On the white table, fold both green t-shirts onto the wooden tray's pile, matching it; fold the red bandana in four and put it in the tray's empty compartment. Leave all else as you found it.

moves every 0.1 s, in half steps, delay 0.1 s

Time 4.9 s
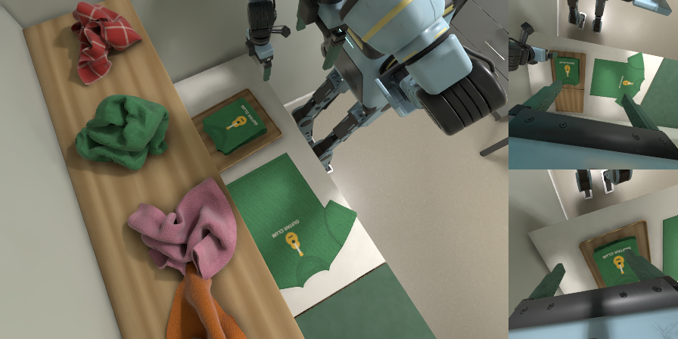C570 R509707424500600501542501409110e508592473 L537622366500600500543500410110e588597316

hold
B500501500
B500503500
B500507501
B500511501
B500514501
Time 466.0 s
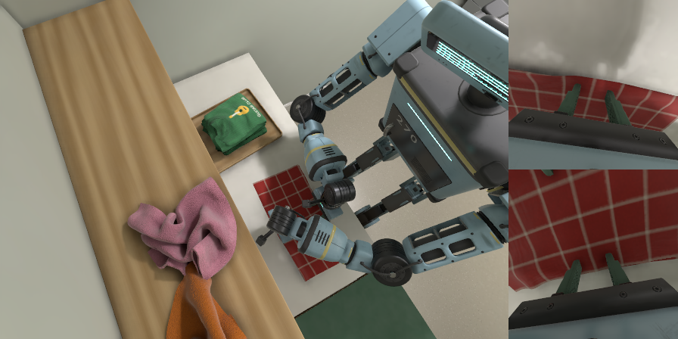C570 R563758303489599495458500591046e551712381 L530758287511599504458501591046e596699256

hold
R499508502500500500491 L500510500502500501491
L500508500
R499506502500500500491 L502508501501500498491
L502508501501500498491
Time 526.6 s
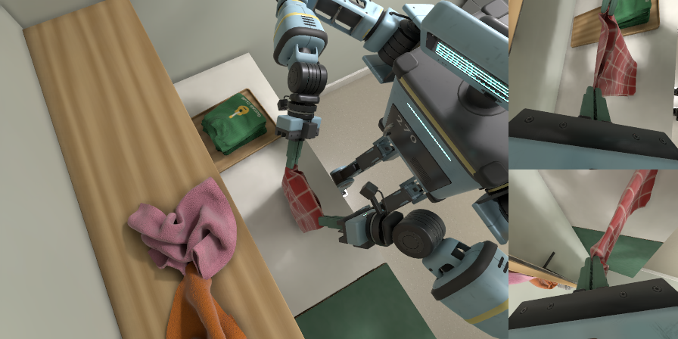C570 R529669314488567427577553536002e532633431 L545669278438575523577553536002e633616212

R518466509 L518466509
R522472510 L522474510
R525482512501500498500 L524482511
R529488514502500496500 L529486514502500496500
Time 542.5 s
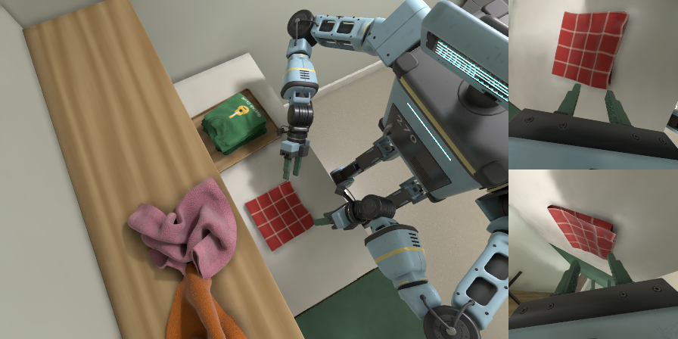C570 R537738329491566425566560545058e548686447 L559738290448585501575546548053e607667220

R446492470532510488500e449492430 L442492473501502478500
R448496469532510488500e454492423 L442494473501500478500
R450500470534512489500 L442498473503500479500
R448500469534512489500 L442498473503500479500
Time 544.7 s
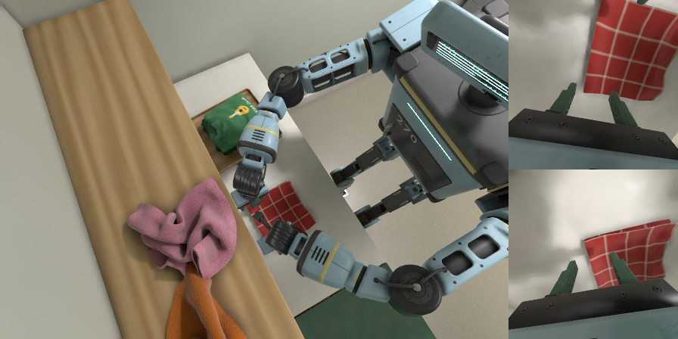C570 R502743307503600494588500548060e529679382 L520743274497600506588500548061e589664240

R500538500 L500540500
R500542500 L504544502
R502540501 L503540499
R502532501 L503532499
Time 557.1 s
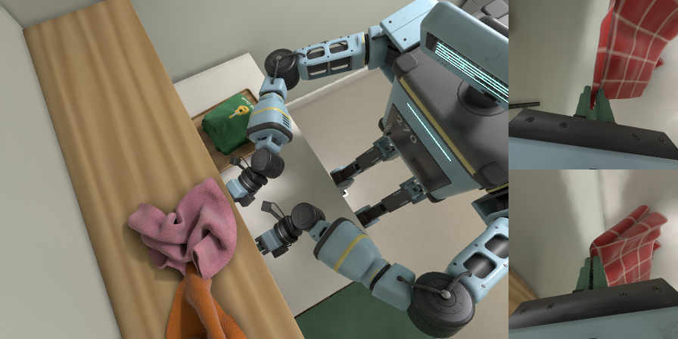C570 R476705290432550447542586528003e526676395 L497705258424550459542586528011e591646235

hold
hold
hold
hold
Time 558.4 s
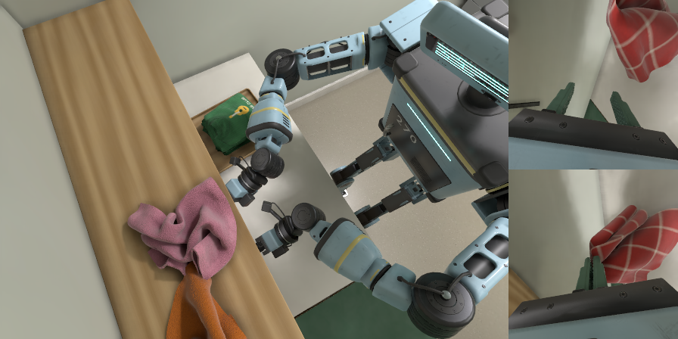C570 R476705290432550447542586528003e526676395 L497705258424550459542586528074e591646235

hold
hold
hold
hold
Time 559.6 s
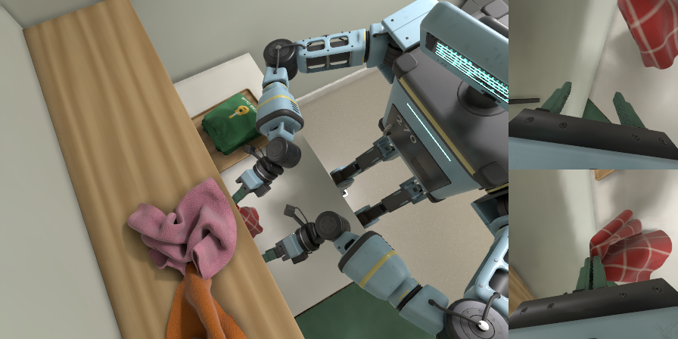C570 R490699298435560454546580539003e525671400 L511700257420552470545585529078e601642224

R563464541528488491500 L559492497518524500500
R555466537528482493500 L551500500520524500500
R547466531523476493500 L543500503520524500500
R541468526520472494500 L537500502520524500500
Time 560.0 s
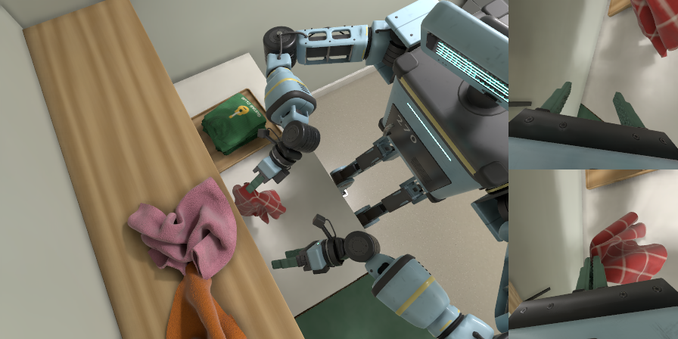C570 R502692306443572461546568557003e524663403 L523699257417555491550580532078e617641212

R535470521518470495500 L531500504518522500500
R531472519515470496500 L528498502517520501500e556520475
R527476517512468497500 L524498505519518502500e552528478
R524480514510468498500 L522500504519518502500e545526484
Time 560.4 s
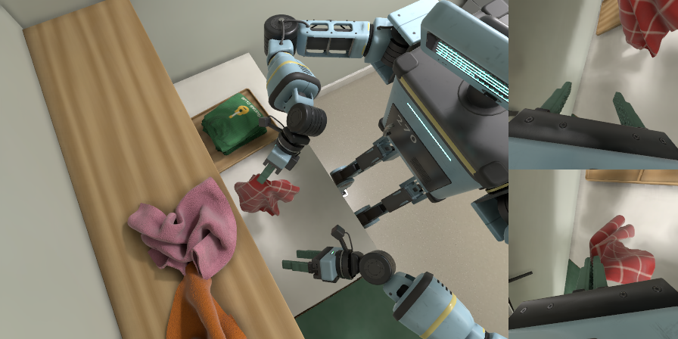C570 R510686310454579459533558574003e524657407 L530699257417555512555576534078e630643205

R521480512510468498500 L519500507517518501500e536514488
R519484511512466499500 L517500506518516500500e531508490
R515486509509466500500e503482517 L516498508518516500500e526506492
R514490507509468500500 L517500510517516501500e520500496
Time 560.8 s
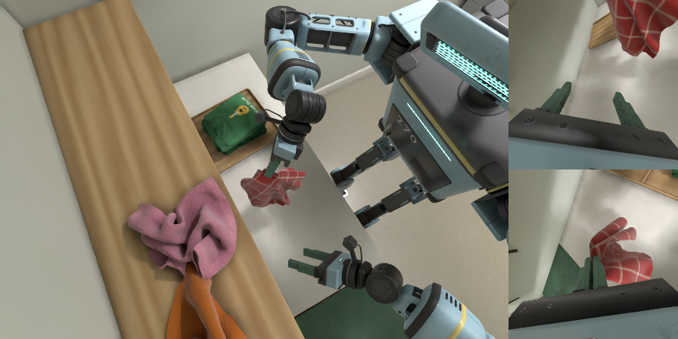C570 R514682313466583455514551585003e524653412 L534699259420552529559572537078e638647202

R512488508508468502500 L516498514517514501500
R514492509508466502500 L515502511518512500500
R512494508508468502500 L513504510516512499500
R512490508508468502500 L515504511516512499500
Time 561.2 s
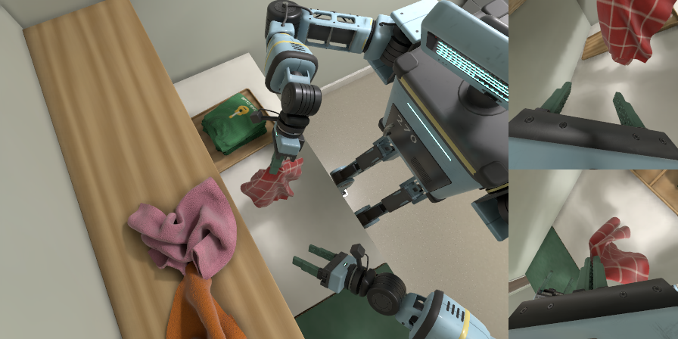C570 R517680315476585453492546588003e525651415 L537699261423547544563567540078e641646201

R511490510505468503500 L515506511516512499500
R511492510505466504500 L515506511516512499500
R510494507505466504500 L514506513514510498500
R510492507505466504500 L513508510515508496500
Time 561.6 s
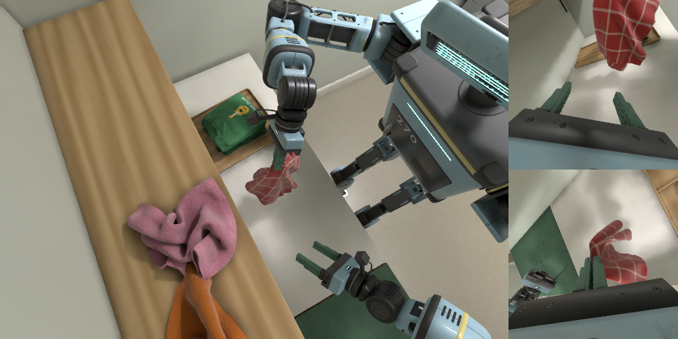C570 R520678316486587453470542586003e525650417 L540700264428541555567562541078e640640202

R508492506505468504500 L514510509515508496500
R508492506504468506500 L513508510515508496500
R509494504502466505500 L513510510515508496500
R508494506500466504500 L513510510515508496500e490504502
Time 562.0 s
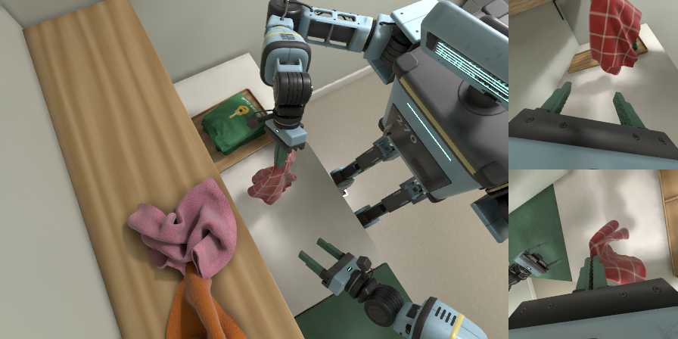C570 R522677318494588453448538577003e525650417 L543702266432537564571555544078e638638203

R506496505500466504500 L511510510515506496500e496512498
R505496503499466506500 L511510510516506494500e496516498
R505496503499466506500 L509508509515506496500e499514497
R505496503499466506500 L509508509513504495500e496512500
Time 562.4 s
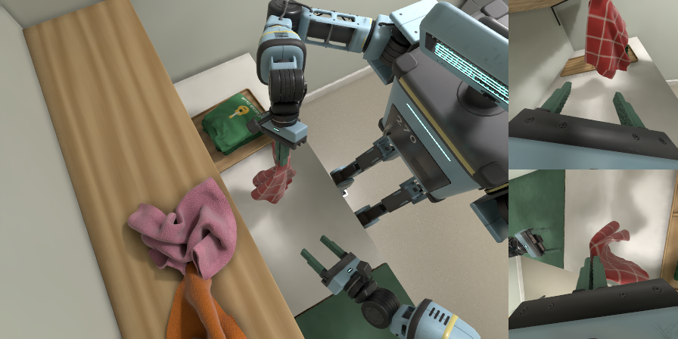C570 R523676318503588453429536561003e525651418 L546704268437531571575547546078e636640203

R504498502500466504500 L509510509514504493500e493512501
R503496499498466504500 L506506510514504493500
R503498499498466504500 L507508508514502493500
R504498502496466503500 L506508510514502493500e499518497
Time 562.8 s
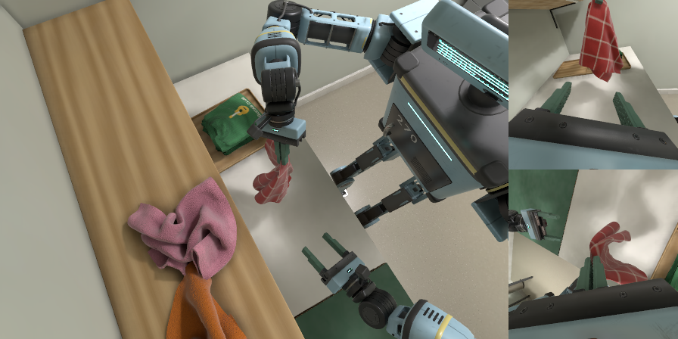C570 R524675319513588454415534541003e525652417 L547706270440526575578539549078e635642204

R504498502496466503500 L506506510513502495500e502522496
R504498502496466503500e498500490 L506506510513502495500e498520499
R504496500496468503500 L505504509513502495500e495514502
R502498501496468503500 L504506511514502493500e490512502
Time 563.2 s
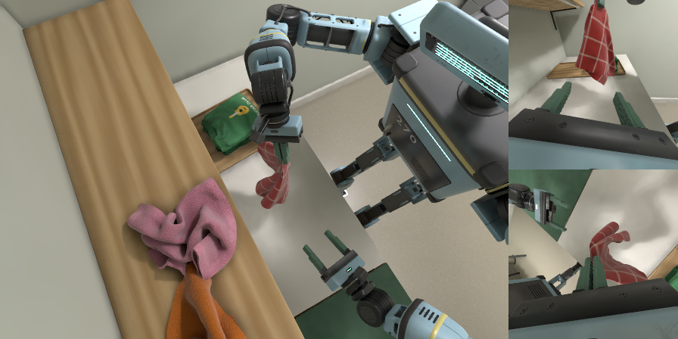C570 R524674319522587456407532518003e525653415 L549707272442521579580530551078e634646203

R502502501496466503500 L504508511514502493500e490514502
R504500502497466501500 L503508512512502493500e493514501
R504496502496466503500 L503502512512502493500e495514502
R504500502497466501500 L505508513514502493500
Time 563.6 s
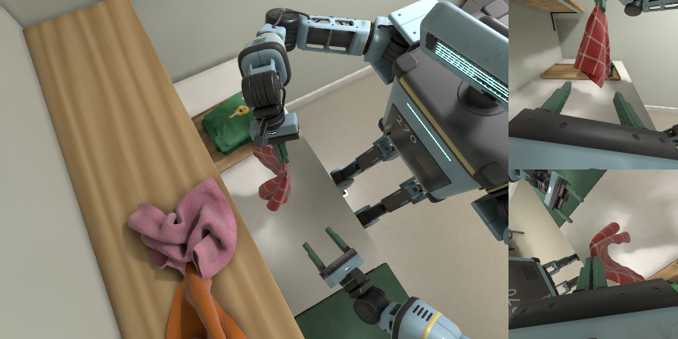C570 R525674319531587461405531493003e524654412 L549708274444516581583521552078e633649204

R502498501496466503500 L501506512514502493500
R502500501496466503500 L501508512514500493500
R502500501497466501500 L501506512514500493500
R502500501497466501500 L501506512512502493500
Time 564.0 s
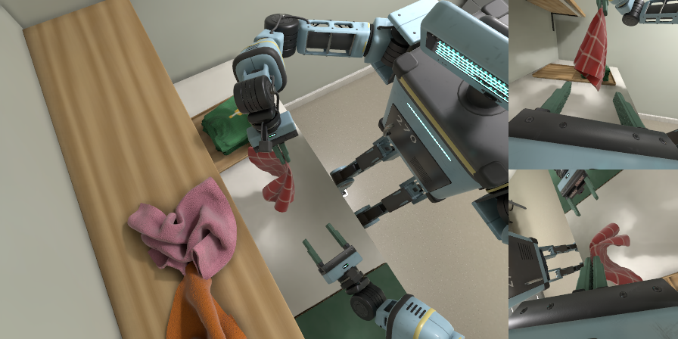C570 R526674320539586468410529469003e523654407 L550710277445510583584511554078e631652204

R502500501496466503500 L499504513512502493500
R499500502496468503500 L499506513511502494500e496524503
R499500502499474502500 L500506509511500496500e502526501
R500500500499482502500 L500504504508500497500e502522501
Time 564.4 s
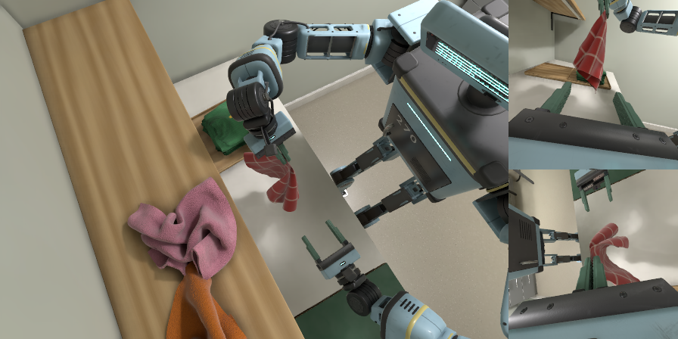C570 R526674320545586476420528447003e523655402 L550711280447505585585502553078e629656205

hold
R500500500500498500500
hold
hold
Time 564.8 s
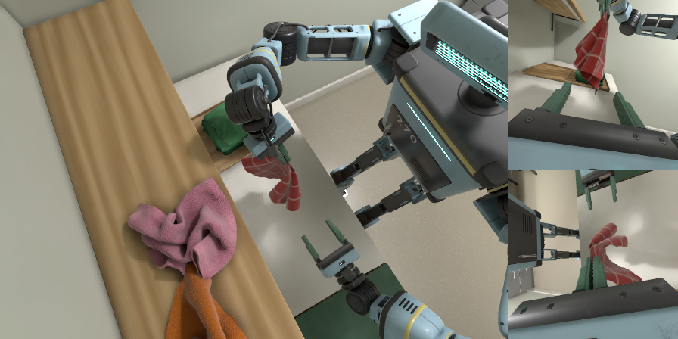C570 R526674320546586479423527443003e523654400 L550711280447504585585500553078e629659205

L500500500
hold
hold
hold
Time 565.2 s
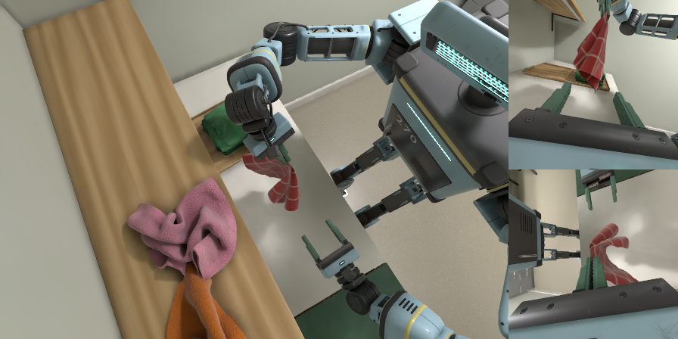C570 R526674320546586479423527443003e523654400 L550711280447504585585500553078e629659205

hold
hold
hold
hold
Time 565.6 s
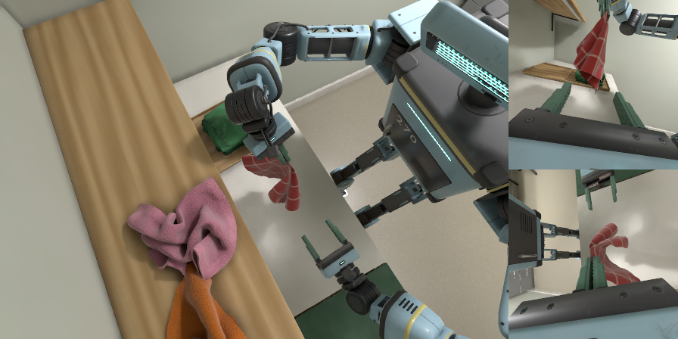C570 R526674320546586479423527443003e523654400 L550711280447504585585500553078e629659205

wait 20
R499500502495500497500 L500498500
R499502502487502494500 L500496500498500499500
R498504504482504491500 L500494500496500498500
R499502502477504492500 L498492499495500496500
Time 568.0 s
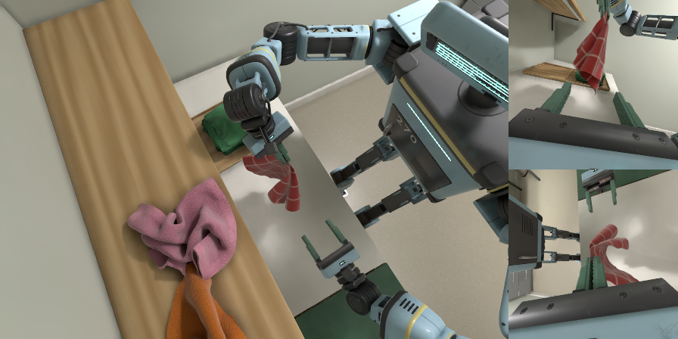C570 R526674320548584473423526442003e523656402 L550711280447505585585500553078e629658205

R499504502476504491500 L498492499495500496500
R501502503476504489500 L498492499495500497500
R498504504476506489500 L500492500496500498500
R498502504476506489500 L500492500496500498500
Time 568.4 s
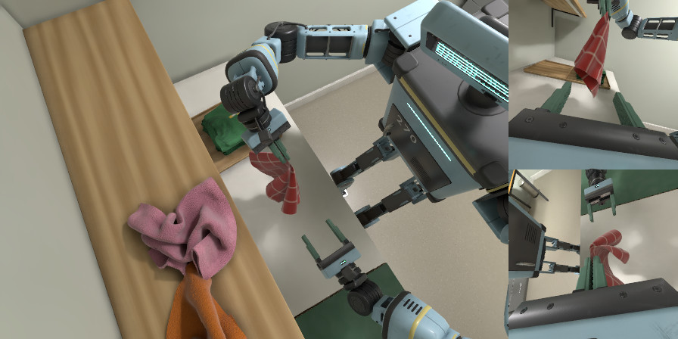C570 R526675320553574458422521441003e524662409 L549709280447509584585500553078e630655205

R498502504476504489500 L498492499495500496500
R498502504476504491500 L498492499495500496500
R498504504476504491500 L497492501495500497500
R498504504476504489500 L500492500495500497500
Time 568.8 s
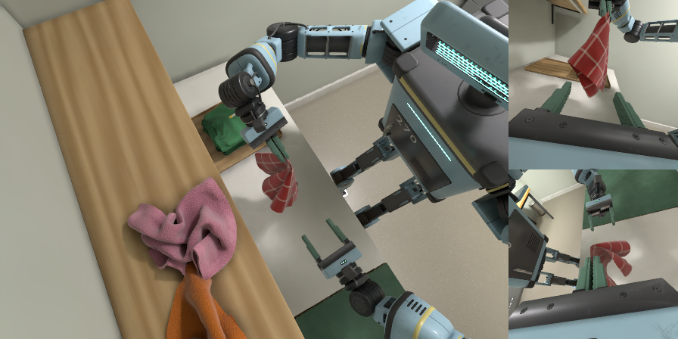C570 R525676321556561444422516440003e527669416 L549707280447513584585500553078e630652205

R498502504476504489500 L500492500
R497500505478504490500 L498492499496500498500
R498502504482504491500 L498494499496500498500
R499502502487502494500 L498494499496502498500
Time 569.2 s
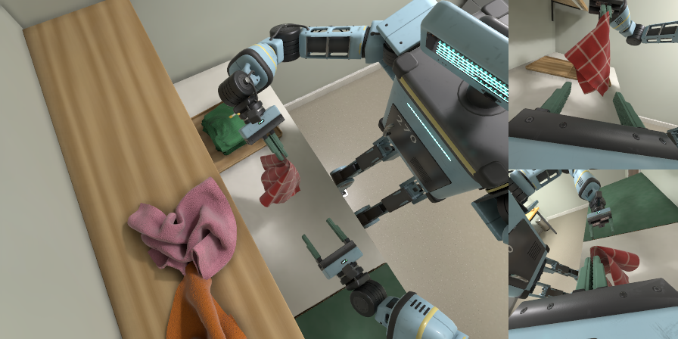C570 R525676322558547433421513440003e530675421 L549705279447516583585500553078e630649204

hold
hold
R500500500
hold
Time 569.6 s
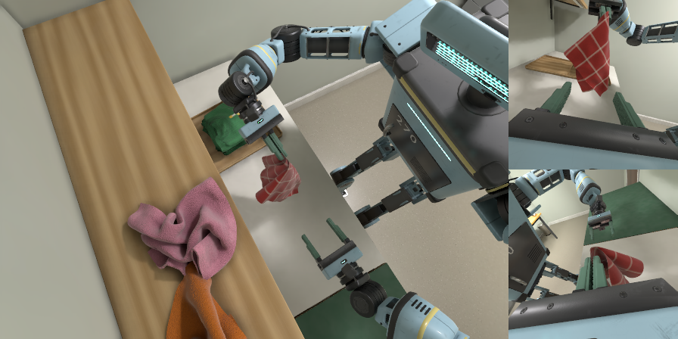C570 R525676322558543431421512440003e531677423 L549705279448517584585500553078e630648205

hold
hold
hold
hold
hold
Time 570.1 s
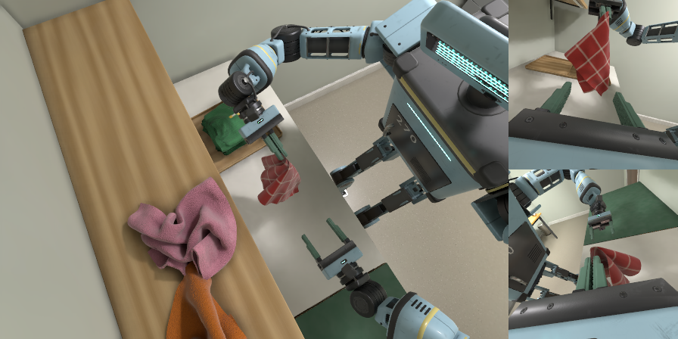C570 R525676322558543431421512440003e531677423 L549705279448517584585500553078e630648205

hold
hold
hold
hold
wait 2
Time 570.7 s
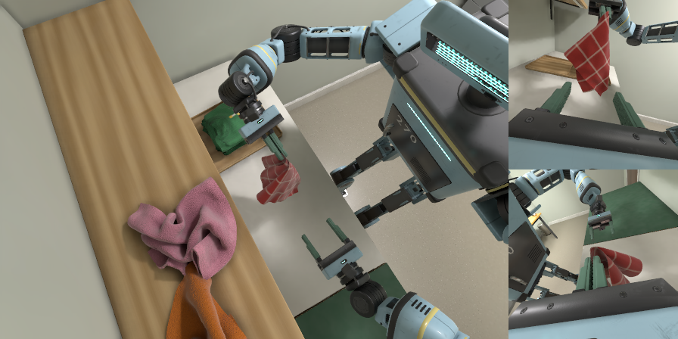C570 R525676322558543431421512440003e531677423 L549705279448517584585500553078e630648205

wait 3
R507502486501502503500 L506498492
R515502472e494494489 L511494481
R525506456505502504500 L517492468
R528510449506504507500 L521490461
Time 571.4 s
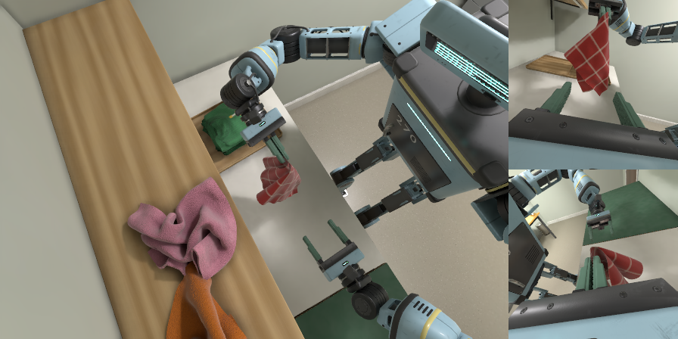C570 R526677319557544431420511441003e530677421 L550705278448517584585500553078e632647204

R530514446506504507500 L521488459
R526516448506504507500 L521488459500502500500
R526518448506506507500 L524488458
R526522448506506507500 L525486456
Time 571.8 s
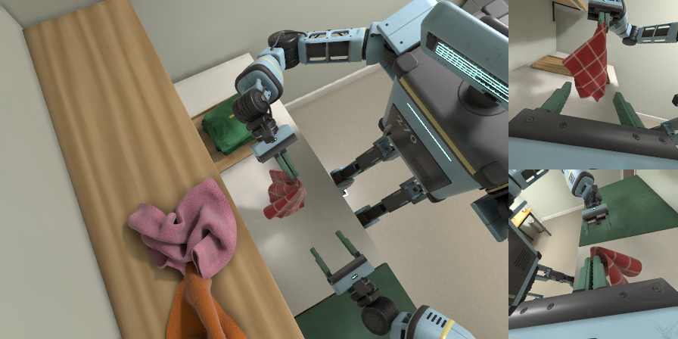C570 R532680308553550432418510443003e528677414 L554702269448517584585500552078e638643203

R526526448507506508500 L525484456500502500500
R524530449509508509500 L525486456e536494495
R522534453509508509500 L524486458500502500500e538504494
R519540460507508508500 L524486463e540504495
